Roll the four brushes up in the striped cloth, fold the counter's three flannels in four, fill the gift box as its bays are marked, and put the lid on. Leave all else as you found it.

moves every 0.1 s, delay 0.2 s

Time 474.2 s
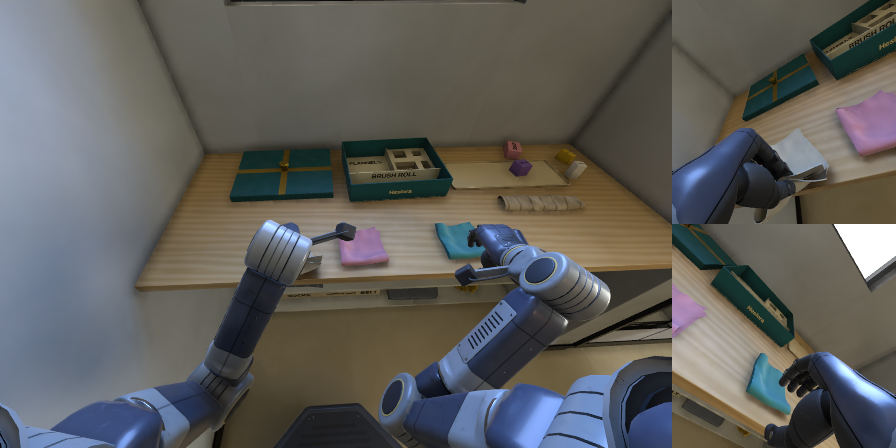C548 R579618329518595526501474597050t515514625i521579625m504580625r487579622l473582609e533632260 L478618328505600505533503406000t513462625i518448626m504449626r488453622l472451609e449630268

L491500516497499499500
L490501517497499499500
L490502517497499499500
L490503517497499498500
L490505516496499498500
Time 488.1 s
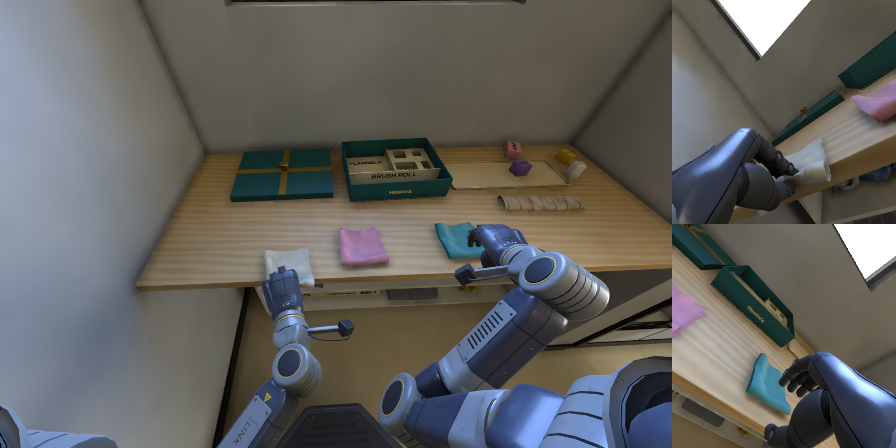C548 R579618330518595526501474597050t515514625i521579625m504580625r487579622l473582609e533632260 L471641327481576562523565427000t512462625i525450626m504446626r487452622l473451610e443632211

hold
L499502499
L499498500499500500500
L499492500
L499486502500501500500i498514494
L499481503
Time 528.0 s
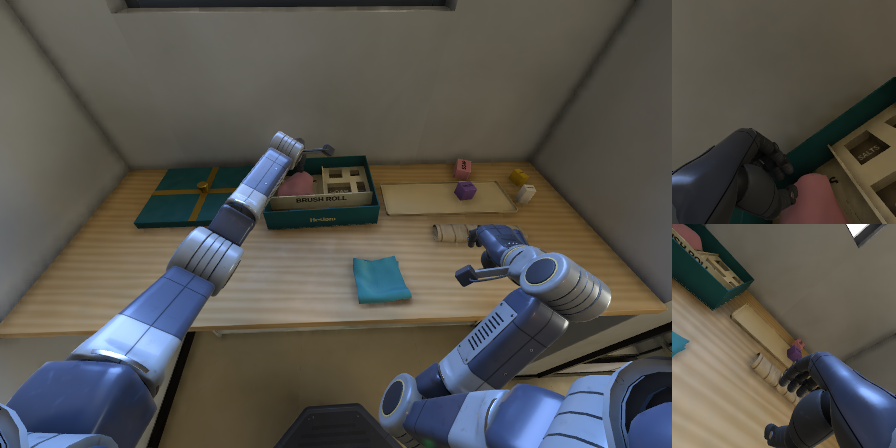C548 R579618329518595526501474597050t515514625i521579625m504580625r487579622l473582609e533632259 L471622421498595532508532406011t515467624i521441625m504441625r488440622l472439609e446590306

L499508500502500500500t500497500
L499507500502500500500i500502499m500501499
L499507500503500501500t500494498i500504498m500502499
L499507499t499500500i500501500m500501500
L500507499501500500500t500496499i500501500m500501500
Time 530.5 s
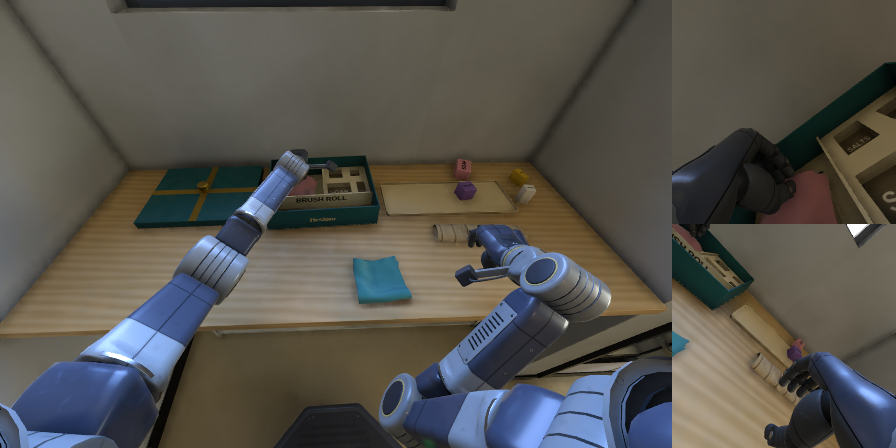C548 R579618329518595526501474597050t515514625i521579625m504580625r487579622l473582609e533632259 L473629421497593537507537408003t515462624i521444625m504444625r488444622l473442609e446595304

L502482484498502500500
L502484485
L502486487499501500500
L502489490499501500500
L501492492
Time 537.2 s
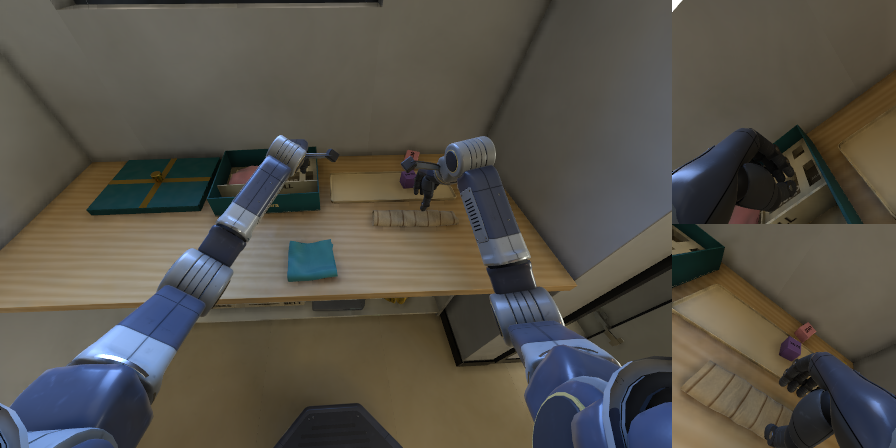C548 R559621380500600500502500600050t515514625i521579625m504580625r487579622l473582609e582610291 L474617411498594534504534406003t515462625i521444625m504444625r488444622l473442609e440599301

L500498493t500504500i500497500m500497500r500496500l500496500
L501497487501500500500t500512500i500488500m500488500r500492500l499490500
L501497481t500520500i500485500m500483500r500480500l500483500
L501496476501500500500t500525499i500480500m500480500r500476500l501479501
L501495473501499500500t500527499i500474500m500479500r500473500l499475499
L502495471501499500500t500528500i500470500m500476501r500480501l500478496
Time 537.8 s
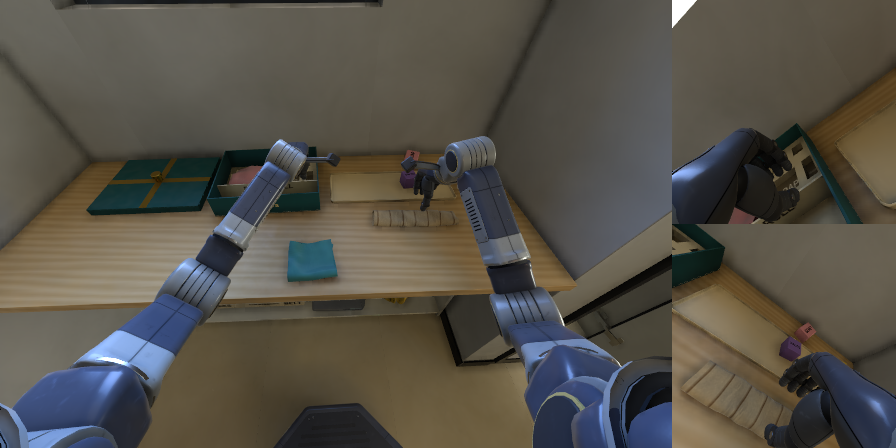C548 R559621380500600500501500600050t515514625i521579625m504580625r487579622l473582609e582610291 L475616403498593536504536407037t515480625i521429626m504428626r488426622l473425610e438605297

L502495471502500500500m500474500r500481500l500484495
R500499499 L502495471t500513498r500488499l500488494
L502495471501499500500t500505499i500495499r500490499
L502496470501499500500
L503496470501500500500e495511488
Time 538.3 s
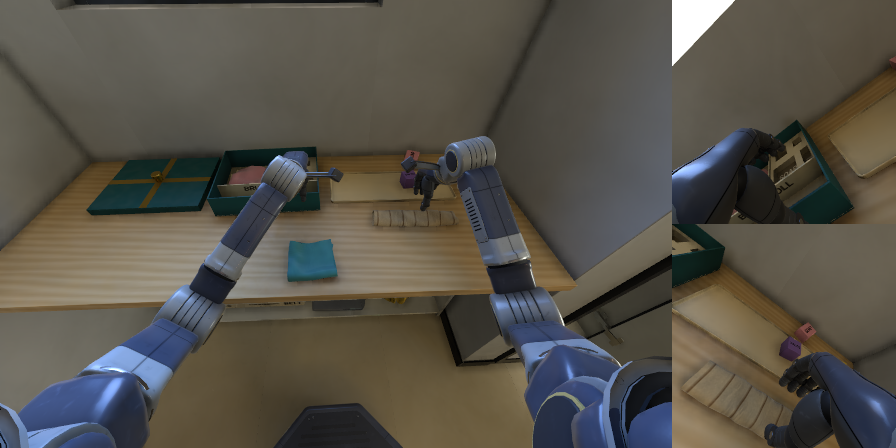C548 R559621380500600500501500600050t515514625i521579625m504580625r487579622l473582609e582610291 L476613388498592539506539408096t515509624i521398625m504396626r488398622l473401605e435614289

L502495471501500500500
L502495471501500500500
L502496470501500500500
L502498470501499500500
L503500471502499501500
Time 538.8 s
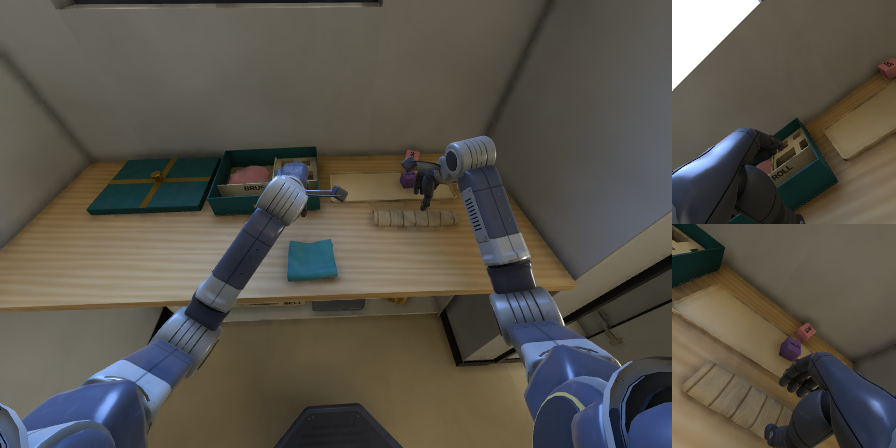C548 R559621380500600500501500600050t515514625i521579625m504580625r487579622l473582609e582610292 L478611372498591541506541409096t515510624i521396625m504395626r488395622l472400605e434620281

L504503472502499501500
L503506471502499500500
L504508471502499500500
L504509472502499500500
L504510472503499500500e501511474
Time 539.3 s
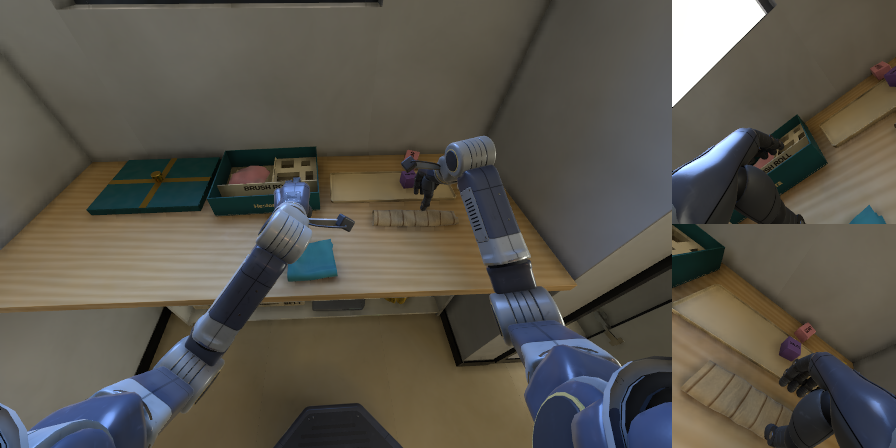C548 R559621380500600500501500600050t515514625i521579625m504580625r487579622l473582609e582610292 L480613356496589545508545411096t515510624i521396625m504395626r488395622l472400605e436628270

L503510472503499501500e502510473
L503509472502499501500
L504509472502499500500
L504510472502499500500
L504511472502499500500
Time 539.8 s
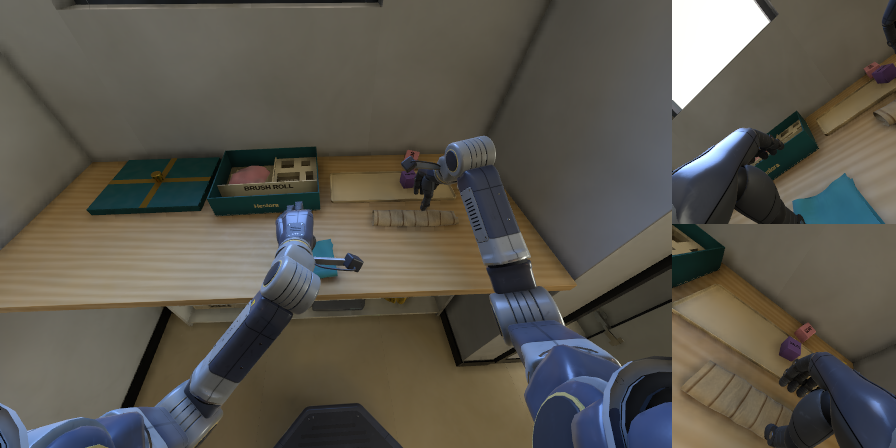C548 R559621380500600500501500600050t515514625i521579625m504580625r487579622l473582609e582610292 L483618341495587550509550414096t515510624i521396625m504395626r488395622l472400605e438634253

L503513474503499500500
L502515476504499501500
L501519479505499501500
L501524483505499500500
L501527487505500500500
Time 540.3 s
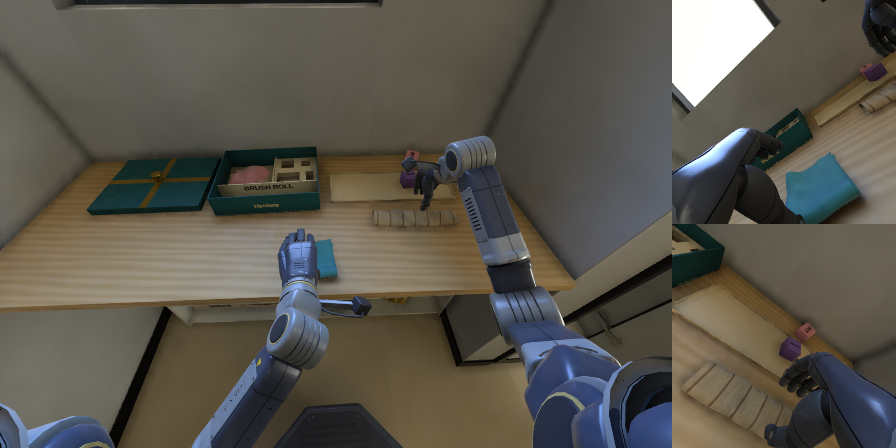C548 R559621381500600500501500600050t515514625i521579625m504580625r487579622l473582609e582610292 L484626328493583555510556418096t515510624i521396625m504395626r488395622l472400605e447635222

L500528490505500501500
L499526495505500501500
L499523500504500500500
L499520501503500500500
L499515501
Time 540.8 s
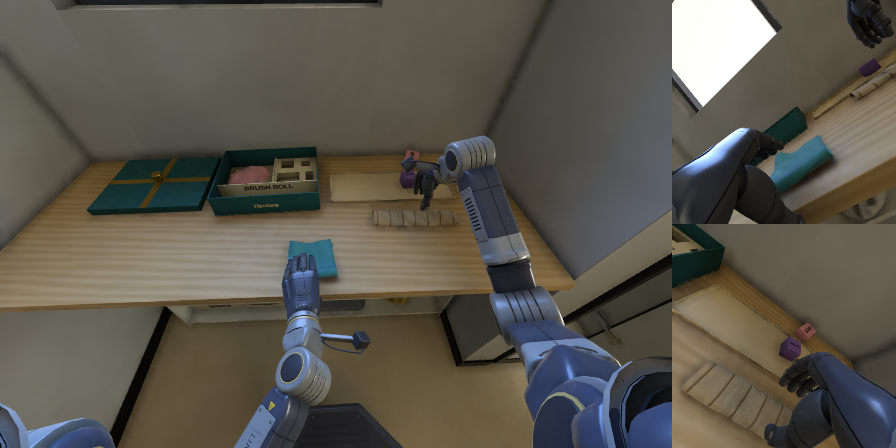C548 R559621381500600500501500600050t515514625i521579625m504580625r487579622l473582609e582610292 L485639324492578562510562422096t515510624i521396625m504395626r488395622l472400605e451630206

L500511501501500500500
L499507501
L499506500
L499506500
L499507500
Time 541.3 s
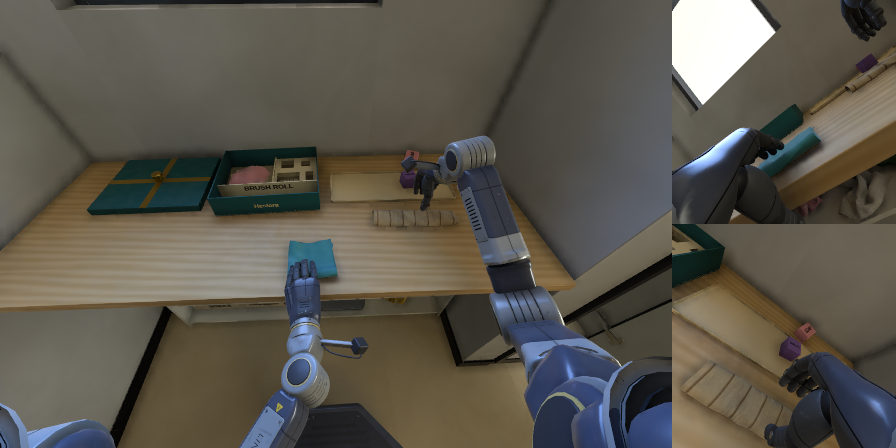C548 R559621381500600500501500600050t515514625i521579625m504580625r487579622l473582609e582610292 L485647325492577564510564424096t515510624i521396625m504395626r488395622l472400605e451629205

L499506500
L499505500
L500504500
hold
hold
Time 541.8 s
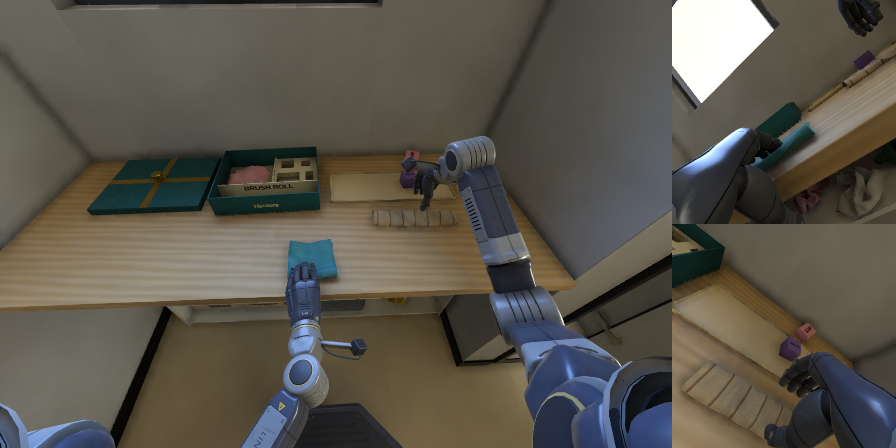C548 R559621381500600500501500600050t515514625i521579625m504580625r487579622l473582609e582610292 L485650326492577564510564424096t515510624i521396625m504395626r488395622l472400605e450630205

hold
L499499497t500495501i500501500r500505500l500501500
L499499496t500490502i500504501m500501500
L499498496t500497501m500504500r500503500l500499500
L499498496t500498500i500505501r500503500l499499499
L499498497i500504500m500504500
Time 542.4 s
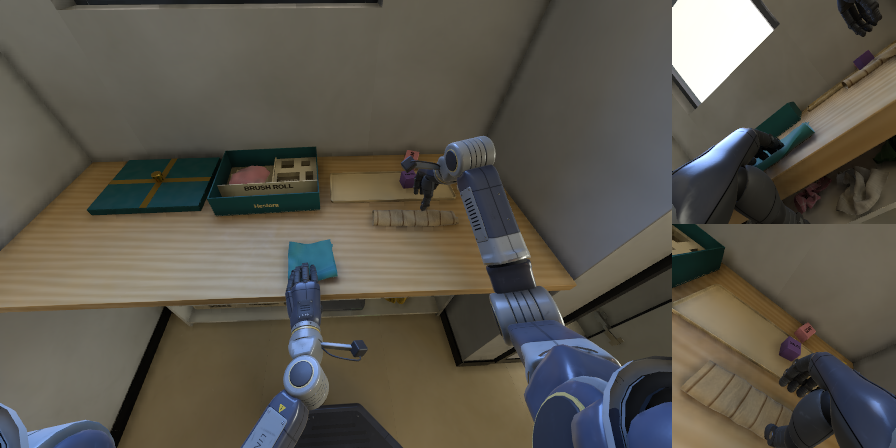C548 R559621381500600500501500600050t515514625i521579625m504580625r487579622l473582609e582610292 L485650325492577564510564424091t515504625i521398625m504396626r488399622l473403606e450629204

L500498497t500498500i500504500m500504500r500504500l500501501
L500498497t500498500i500504500m500504500l500501501
L500498497t500497500i500505500m500505500r500504500l500503502
L499498497m500505500l500501501
L499498497t500497500i500505500m500505500r500505500l500503501
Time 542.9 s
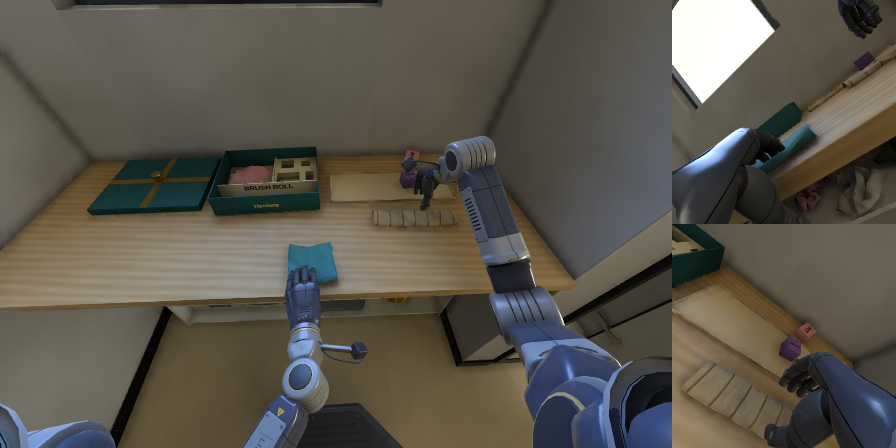C548 R559621381500600500501500600050t515514625i521579625m504580625r487579622l473582609e582610292 L485649324492577564510564424083t515502625i521404625m504403625r488404622l472403606e450629203

L499498497m500505500l500503501
Lt499497500i500505500m500505500r500505500l500504501
L500499497m500504500
L500498497i500505500m500505500r500504500l499501500
L500498497t500498499
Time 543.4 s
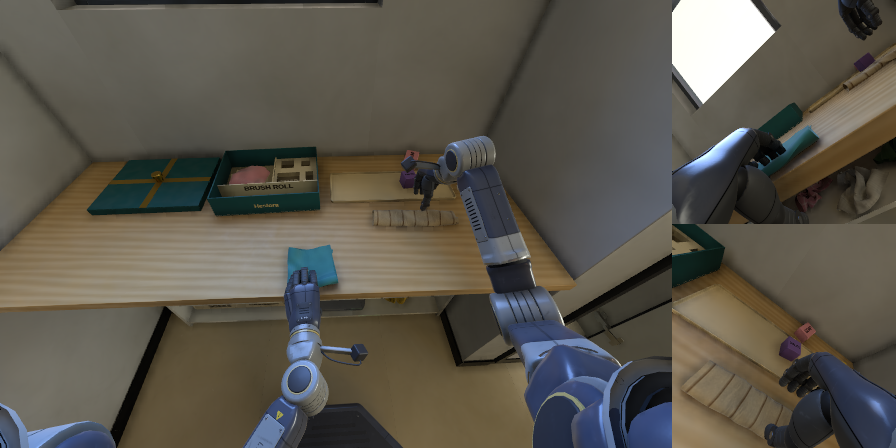C548 R559621381500600500501500600050t515514625i521579625m504580625r487579622l473582609e582610292 L485648323492577564510564424073t515498625i521410625m504409625r488410622l473412609e450628202

L499498497i500505500m500505500r500504500l499500499
L499498497t500497500
L499498497t500495500i500505500m500505500r500504500l499499499
L499498497t500494500l499498499
Li500505500m500505500r500504500l499498498
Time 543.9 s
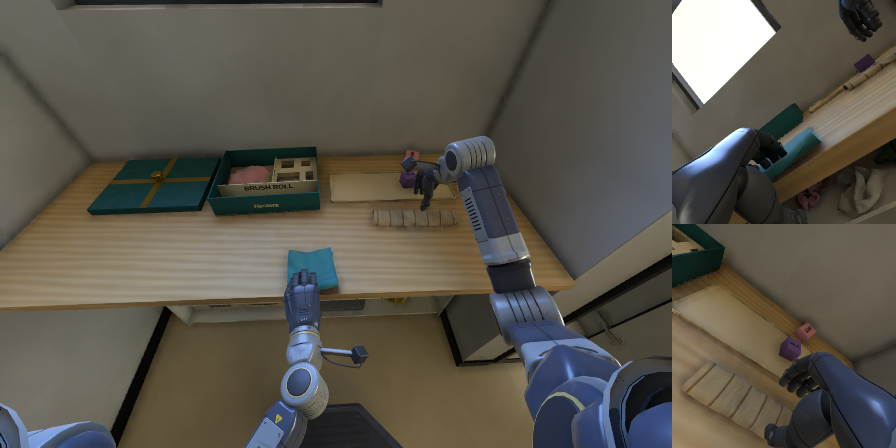C548 R559621381500600500501500600050t515514625i521579625m504580625r487579622l473582609e582610292 L485647322492577564510564424064t515494624i521415625m504415626r488415622l473417611e450627201

L500499497t500495500
L500498497t500495500i500505500m500505500r500505500l500493498
L500498497t500495500
L500498497t500496500i500505500m500506500r500505500
L499498497t500496500
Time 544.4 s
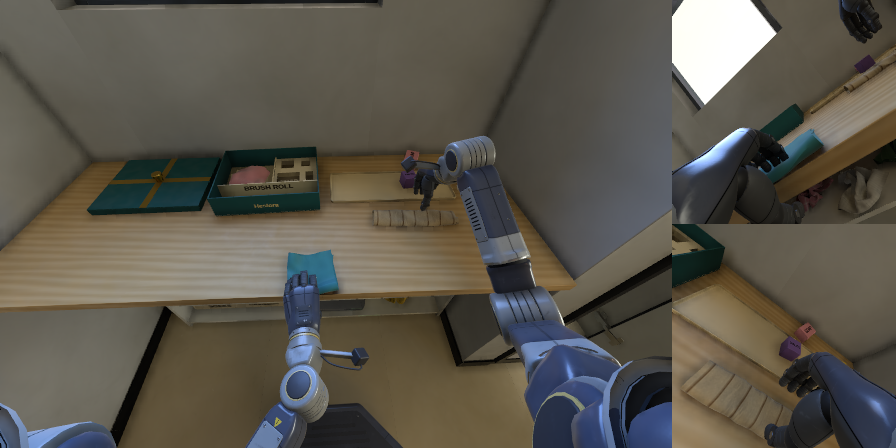C548 R559621381500600500501500600050t515514625i521579625m504580625r487579622l473582609e582610292 L485646321492577564510564424051t515486624i521421625m504421626r488421622l472410609e450627200

L499499497i500502500m500501499r500505500
Lt501490499i500505499m500503499r500505500
Lt500499500i500501500m500502500r500502500l500507500
Lt500494500i500504500m500504500r500504500l500516500
Lt499503500i500499500m500501500r499497500l499509500
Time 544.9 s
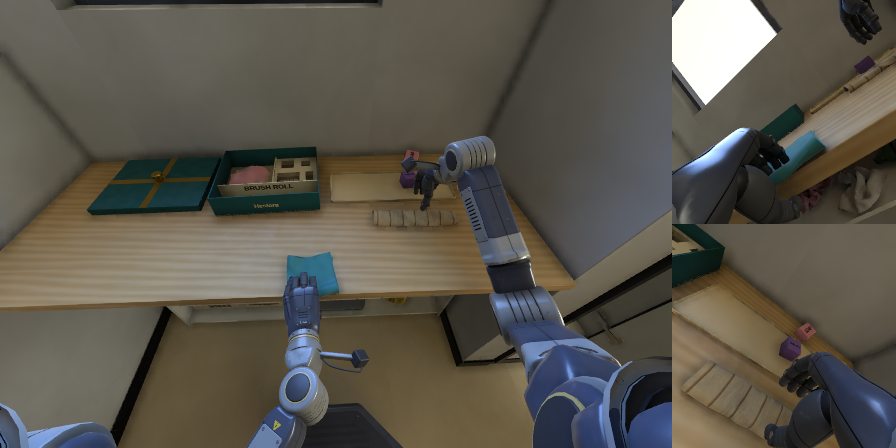C548 R559621381500600500501500600050t515514625i521579625m504580625r487579622l473582609e582610292 L484646320492577564510564424039t516478624i521425625m504424625r488427622l473411609e450627199

L500500499i501500500r499500500l499500500
L500499498t500497500i500503500m500502500r500503500l500504500
Lt500498500i500503500m500504500r500503500l500504500
L499498497t500497500i500502500m500502500r500503500l501508500
L499498497t501491498i500505499m500504499r500503500l500506500
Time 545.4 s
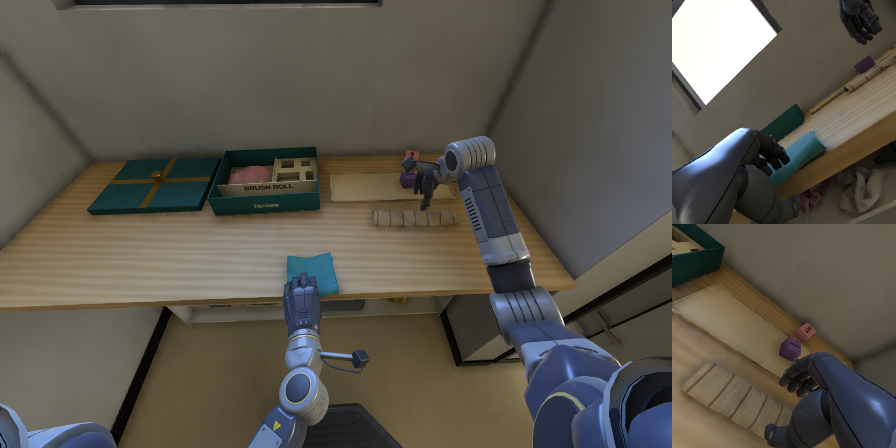C548 R559621381500600500501500600050t515514625i521579625m504580625r487579622l473582609e582610292 L485645320492577564510564424037t515478624i521427625m504426626r487429622l472424609e450627199

L500498497t500501500i500501500m500501500r500503500
L500498497t500495499i500503499m500502499l500503500
L499498497t499501501i500502500m500503500r500502500l500502500
L499498497t500498501i500504500m500505500r500504500l500504500
L499498497t500499501l500503500
